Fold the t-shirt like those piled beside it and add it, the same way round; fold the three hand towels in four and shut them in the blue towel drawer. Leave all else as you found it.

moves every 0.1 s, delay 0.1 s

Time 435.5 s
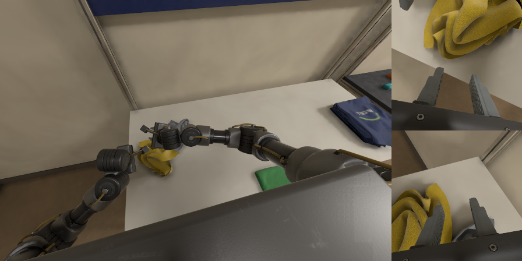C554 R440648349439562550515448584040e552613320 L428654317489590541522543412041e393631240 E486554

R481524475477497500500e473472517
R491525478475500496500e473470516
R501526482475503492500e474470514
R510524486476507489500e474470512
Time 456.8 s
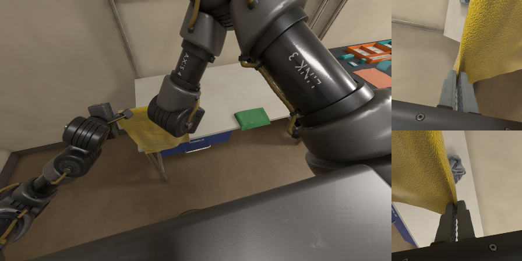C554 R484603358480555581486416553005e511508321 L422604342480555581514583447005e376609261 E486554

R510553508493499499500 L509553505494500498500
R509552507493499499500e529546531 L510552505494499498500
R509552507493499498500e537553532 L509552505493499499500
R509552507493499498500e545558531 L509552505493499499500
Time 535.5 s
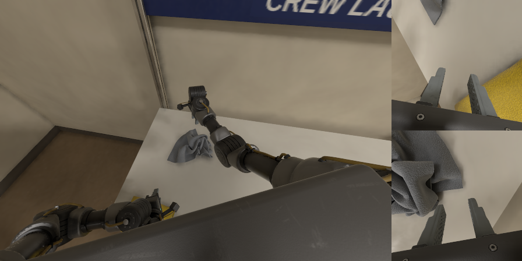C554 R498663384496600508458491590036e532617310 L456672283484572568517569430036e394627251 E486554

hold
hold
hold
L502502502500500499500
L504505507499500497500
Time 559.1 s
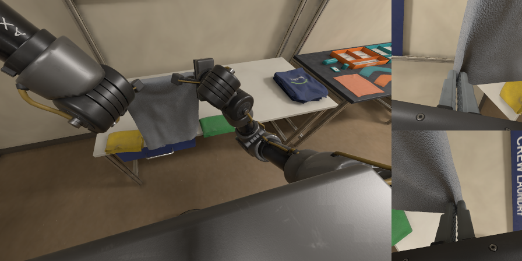C554 R499572362478542588490409541005e554613320 L436572345478542588511591460005e433485289 E486554

hold
hold
hold
hold
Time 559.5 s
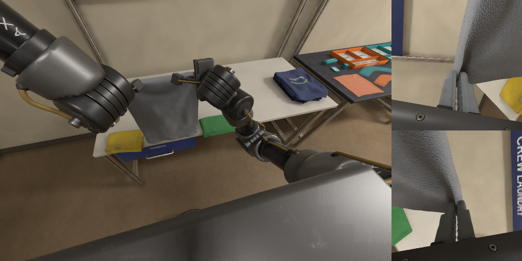C554 R499572362478543588490410541005e554613320 L436572345478542588511591459005e434485289 E486554

hold
hold
hold
hold
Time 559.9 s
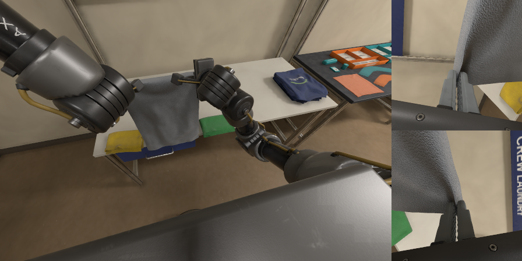C554 R499572362478542588490409541005e554613320 L436572345478542588511591460005e434485289 E486554

hold
hold
hold
hold
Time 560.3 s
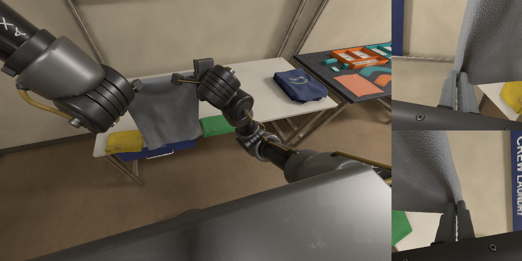C554 R499572362478543588490409541005e554613320 L436572345478542588511591459005e434485289 E486554

hold
hold
hold
hold
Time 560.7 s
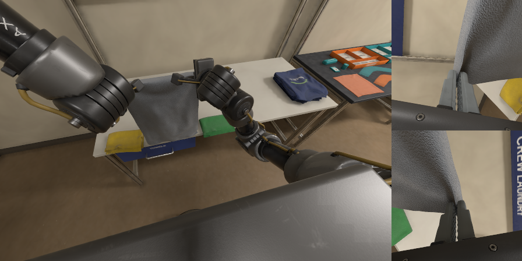C554 R499572362478543588490410541005e554613320 L436572345478542588511591459005e434485289 E486554

hold
hold
hold
hold
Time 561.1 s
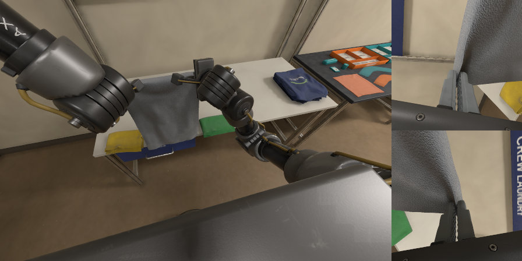C554 R499572362478543588490409541005e554613320 L436572345478542588511591459005e434485289 E486554

hold
hold
hold
hold
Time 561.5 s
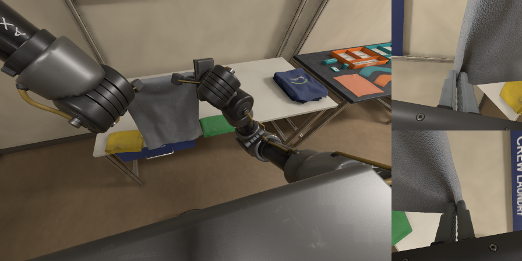C554 R499572362478543588490409541005e554613320 L436572345478542588511591459005e434485289 E486554

hold
hold
hold
hold
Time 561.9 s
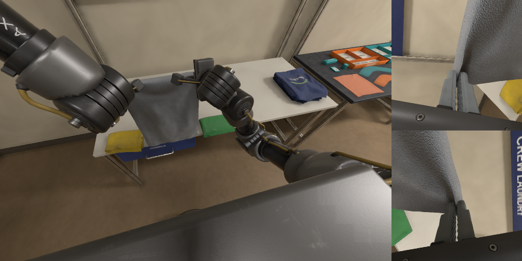C554 R499572362478543588490410541005e554613320 L436572345478542588511591459005e434485289 E486554

hold
hold
hold
hold
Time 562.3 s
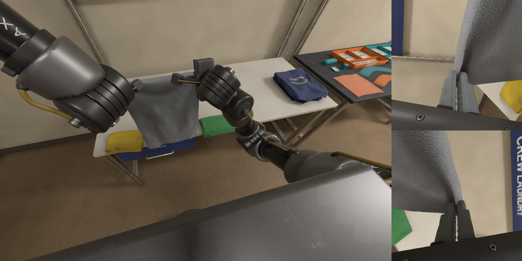C554 R499572362478543588490409541005e554613320 L436572345478542588511591459005e434485289 E486554

hold
hold
hold
hold
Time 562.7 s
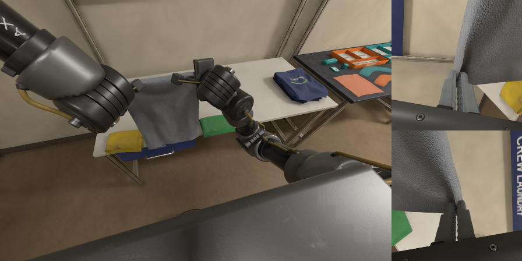C554 R499572362478543588490409541005e554613320 L436572345478542588511591459005e434485289 E486554

hold
hold
hold
hold
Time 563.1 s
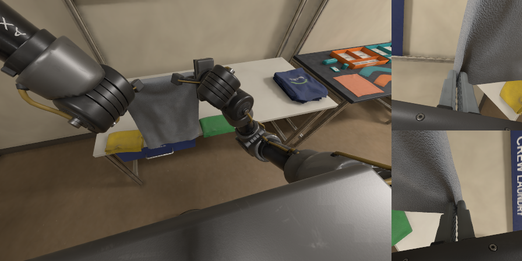C554 R499572362478543588490409541005e554613320 L436572345478542588511591459005e434485289 E486554

hold
hold
hold
hold
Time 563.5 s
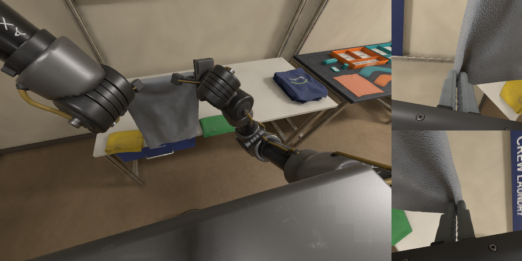C554 R499572362478543588490409541005e554613320 L436572345478542588511591459005e434485289 E486554

hold
hold
R500503499 L500503499
R500508499499500500500 L500508499499500500500
R501516499498500500500 L500516499498500500500
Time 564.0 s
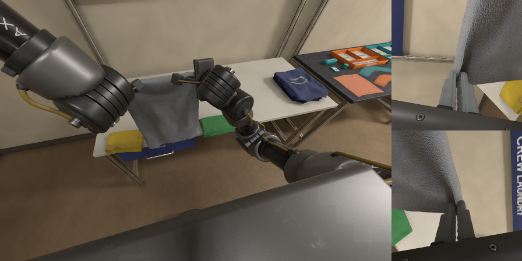C554 R499572362478543588490410541005e554613320 L436572345478542588511591459005e434485289 E486554

R501524499497500499500 L500524499497500499500
R501534498496500499500 L500534499496500499500
R502540498496500499500 L500541498495500499500
R502545498495500499500 L500545498494500499500
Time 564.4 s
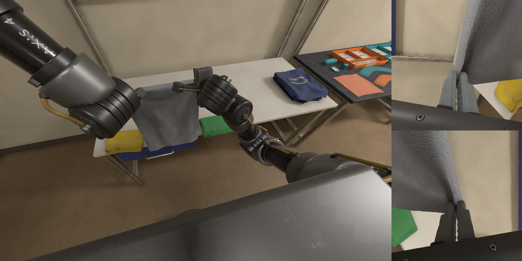C554 R500581361478546586489411544005e558617316 L436581345478545586512589456005e435491295 E486554

R502546499495500499500 L500546498494500499500
R501546498495500499500 L499546498494500499500e496535520
R500547498495499499500 L499547498494500499500e495535518
R500546498494499498500 L500546498494500498500e491535516
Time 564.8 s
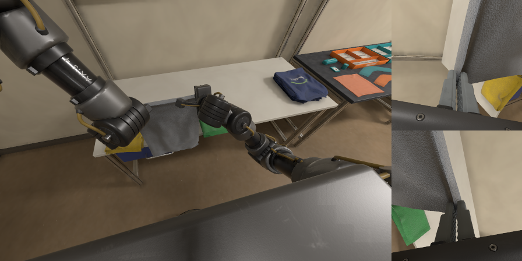C554 R500599361479551583488414550005e568623310 L436599344479552583513585450005e436505303 E486554

R501547499494500498500 L500546498494500498500e488536514
R500546499494500498500 L500546498494500498500e479538513
R501547499493500499500 L500547499493500499500e468544511
R500546499493500499500 L500546499493500498500e462546508
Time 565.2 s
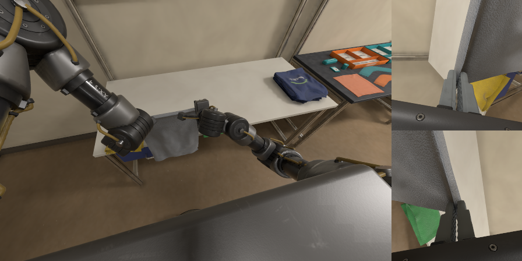C554 R500617360480558579485418556005e576624307 L436617344480559578515581443005e431520309 E486554

R499547499493500498500 L499546499494500498500e457549504
R500545500494500498500 L499545499494500498500e455553501
R500544500493499498500 L499543500494500499500e456552496
R501538501494500499500 L500537500495500499500e462546492
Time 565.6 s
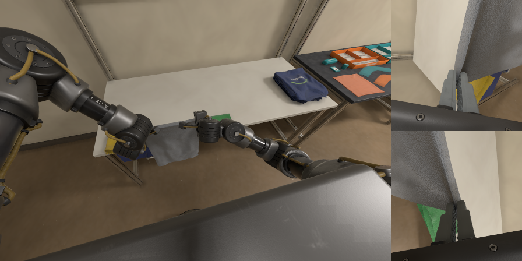C554 R500635360481565574484424563005e582622307 L436635344481566573516575436005e416539311 E486554

R500532500495500499500e503499501 L500531500496501499500e468537491
R501520501497500499500e501499502 L500520500e476526492
R499514499e497508495 L500513500499500499500e484518494
R500505500 L500504500
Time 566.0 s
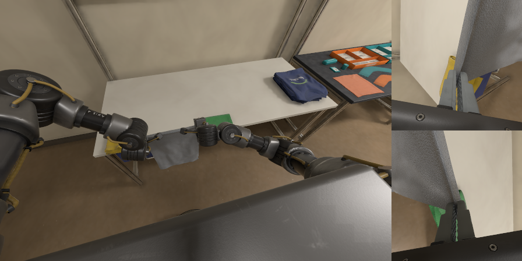C554 R500648360482570569482429568005e584621308 L436648344482570569517571432005e404554308 E486554

hold
R501500500
hold
hold
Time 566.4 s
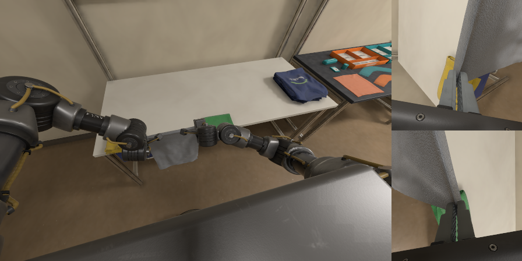C554 R500649360482570569482429568005e585620309 L436649344482570569518571432005e403556307 E486554

hold
B505500500
B514500500
B525500499
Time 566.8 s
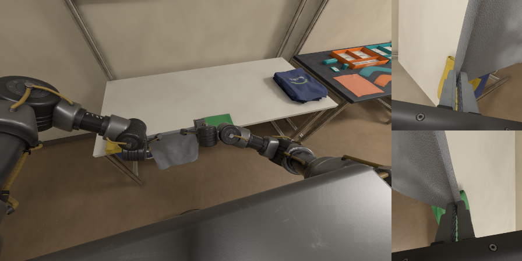C554 R500649361482570569482429568005e585620310 L436649344482570569518571432005e403556308 E486554

L499502504499500500500 B536500499
B545500499
B553500499
B560500499
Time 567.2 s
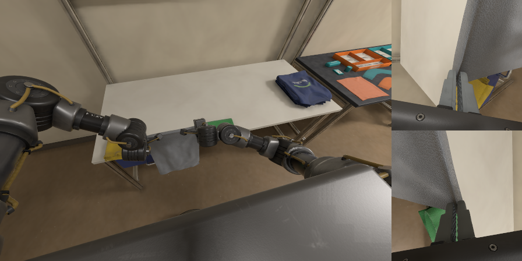C554 R500649361482570569482429568005e585620310 L436649344482570569517571432005e402556308 E486554

B564500499
B568500499
B570500499
B571500499
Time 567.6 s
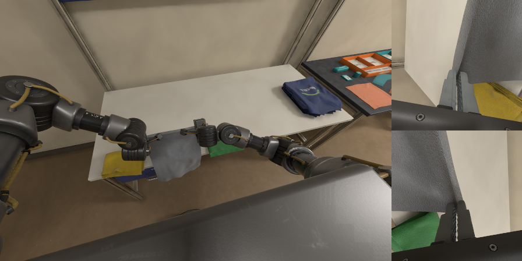C554 R500649361482570569482429568005e585620310 L436649344482570569518571432005e402556308 E486554

B570500499
B566500499
B561500499
B555500499
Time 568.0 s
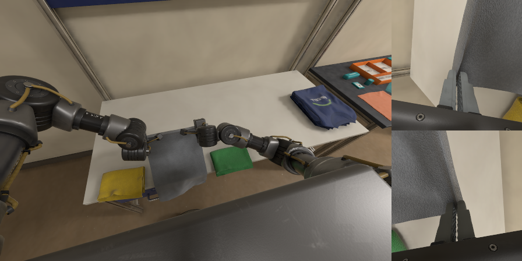C554 R500649360482570569482429568005e585620308 L436649344482571568518571431005e403556307 E486554

R501498497500500500500 B549500499
B540500499
L500499498 B531500499
B520500500
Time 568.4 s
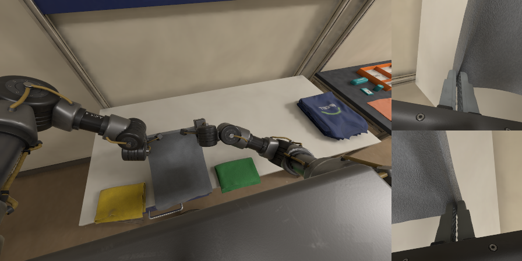C554 R500649360482571568482429569005e585621307 L436649343482571568518571431005e403556307 E486554

B509500500
R501498497
hold
hold
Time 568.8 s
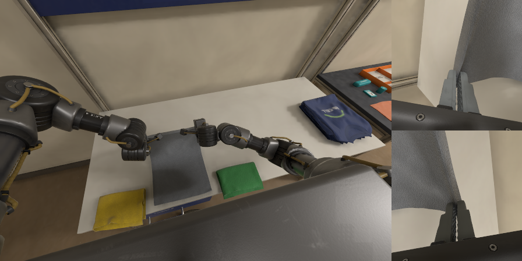C554 R500649360482571568482429568005e585621308 L436649344482571568518571431005e403556307 E486554

hold
hold
hold
hold
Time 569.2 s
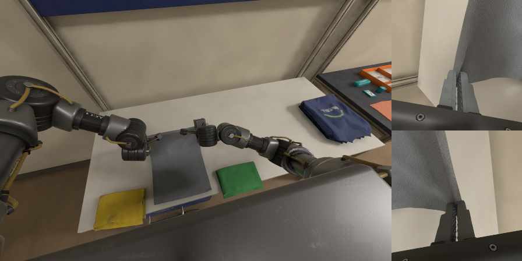C554 R500649360482571569482429568005e585620308 L436649344482571569518571432005e403556307 E486554

hold
hold
hold
hold
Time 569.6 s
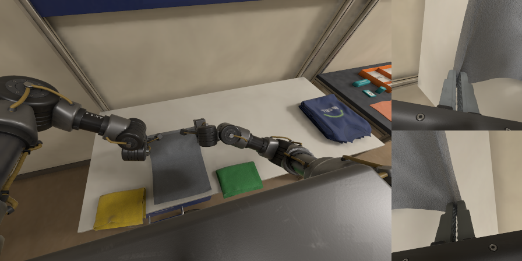C554 R500649360482570569482429568005e584621309 L436649344482571569518571432005e402556308 E486554

R500500500 L500500500
hold
R500500501 L500500501
R498500506 L498500506e493502497
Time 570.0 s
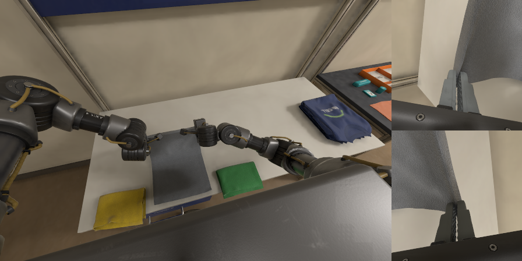C554 R500649360482571569482429568005e584620308 L436649344482571569518571432005e403556307 E486554

R497500512 L496500512e487504494
R494500519 L494500519e483505492
R493501523 L493501523e485503493
R493500525 L492500525e484503493
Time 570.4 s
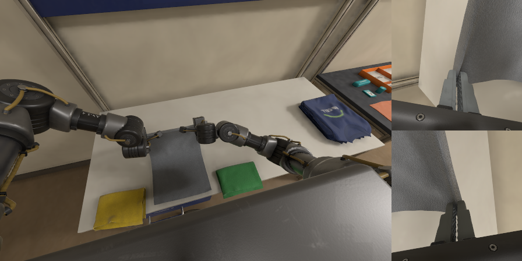C554 R499649364482571569482429568005e582620310 L435649348482571568518571432005e399557306 E486554

R494499524 L493500523e486504493
R496499520 L494499519
R497500513 L496500513
hold
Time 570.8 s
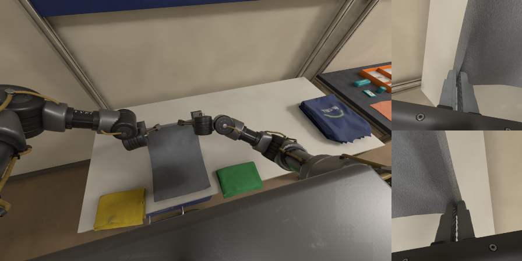C554 R497649373482571568482429568005e579619312 L432649357482571568518571431005e394559303 E486554

hold
hold
hold
hold
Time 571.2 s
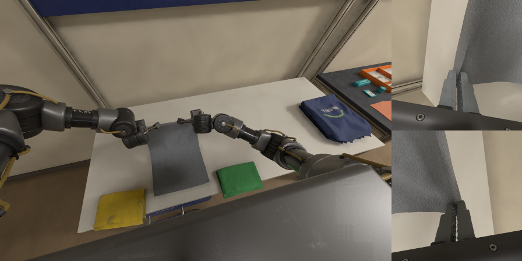C554 R496649375482571569482429568005e578618313 L432649358482571569518571432005e394558303 E486554

hold
hold
hold
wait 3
L500500500e489515493
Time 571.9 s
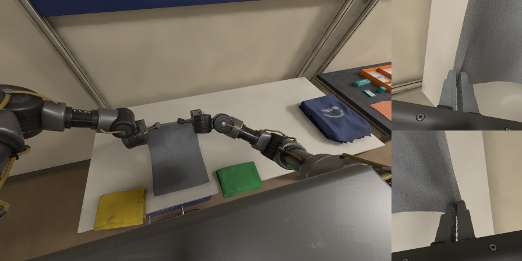C554 R496649375482571569482429568005e578618313 L432649358482571569518571432005e394558303 E486554

Le482530485
Le478539480
Le482539479
Le485540478
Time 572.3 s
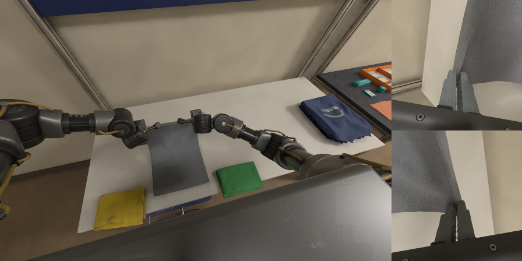C554 R496649375482571569482429568005e578618313 L432649358482571568518570431005e388567299 E486554

Le488539478
Le492539477
Le495538477
Le498538477
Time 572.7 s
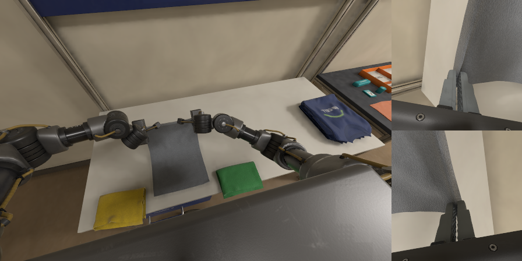C554 R496649375482571569482429568005e578618313 L432649358482571568517571431005e384582291 E486554

Le500537476
R500500500 Le503536476
Le505533477
Le506531478
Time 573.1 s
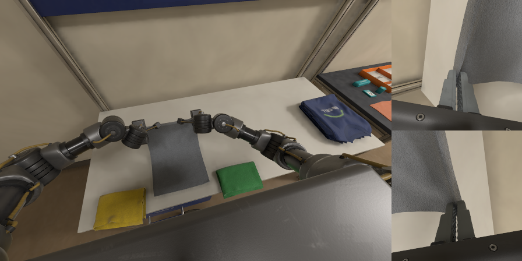C554 R496649375482571569482429568005e578618313 L432649358482571568518570431005e384597282 E486554

Le507528478
Le508527478
Le509524480
Le509522481
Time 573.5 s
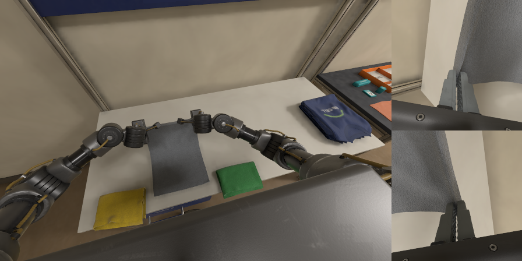C554 R496649375482571569482429568005e578618313 L432649358482571568518570431005e386609273 E486554

R501500499 L500499498
R501500496 L501499496500500500500
R502500491 L501499491
R502500485499500500500 L502501485
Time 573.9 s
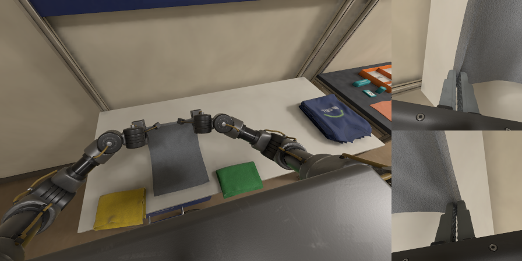C554 R496649375482571569482429568005e578618313 L432649358482571569518571432005e389615268 E486554

R504500479 L504501479
R505500473 L505500473499500500500
R506500469499501499500 L506501469
R507501468 L507501468
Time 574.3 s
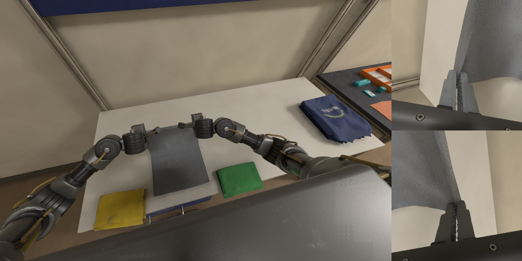C554 R498649367482571568482430569005e580621310 L433649350483571568518570431005e389619262 E486554

R507502468 L507502468
R508504469 L508504468499500500500
R508507469 L508507469
R508510469 L508510469
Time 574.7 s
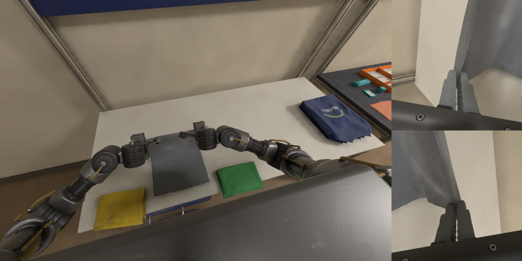C554 R500650355483572568482430569005e584622306 L436650338483572568518570431005e389623254 E486554

R507513469 L508513470
R506516470 L508516471
R507519471 L507519472
R507520473 L506519473
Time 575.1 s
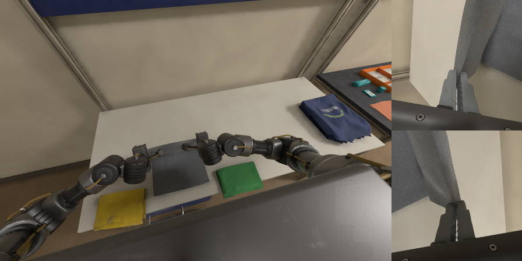C554 R503654343483571568482430569005e588617311 L439654326483572568518570431005e384620254 E486554

R507521474 L506520475
R506522475 L507522475
R506523476 L506524477
R505525478 L506526478
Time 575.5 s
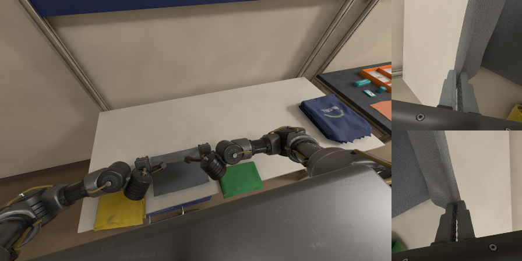C554 R506662332483571568482430569005e586611318 L442662316483572568518570431005e381614261 E486554

R506527479 L505527479
R505527479 L505527479
R506527479 L504527480
R505526480 L505526480
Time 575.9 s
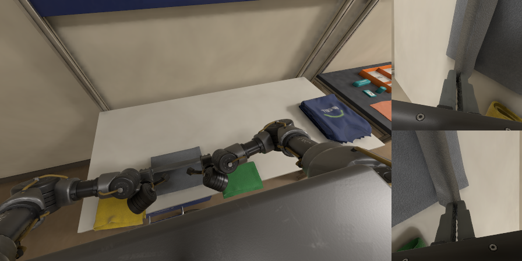C554 R508672324483571568482430569005e578608323 L444672307483572568518570431005e385611270 E486554

R505524483 L504524483
R504520486 L503521485
R503516489 L502516490
R502511493 L502511493
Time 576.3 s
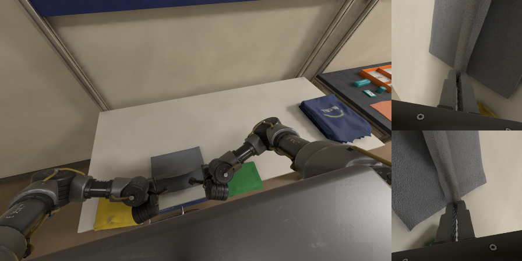C554 R510681317483572568482430569005e569609324 L446681301483572568518570430005e392611276 E486554

R501506496 L501506496
hold
hold
hold
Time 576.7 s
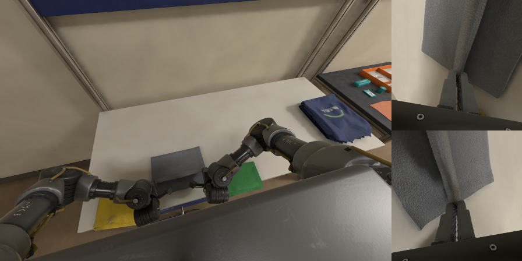C554 R510684315483572567482430570005e566610324 L446684299483572567518569430005e395612277 E486554

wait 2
R501501498502500500490 L501500498502500500490
R501501497503500501500 L501501497504500501500
R501502495505500501500 L501501495505500501500
R501502495505500501500 L501502494505500501500
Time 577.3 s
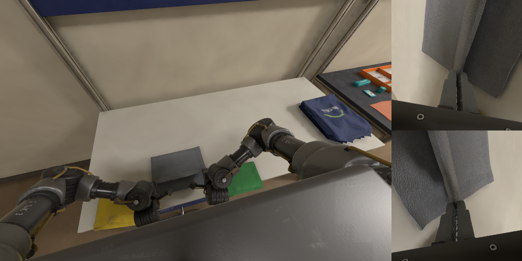C554 R511684315483570569483429568004e565610323 L446684298483570569517571432004e396612277 E486554

R501502494505500501500 L502502494505500501500
R501501495505500502540 L502502495505500502540
R502501496503500501540 L501501497503500501540
R501499497501500500540 L500499498501500501540
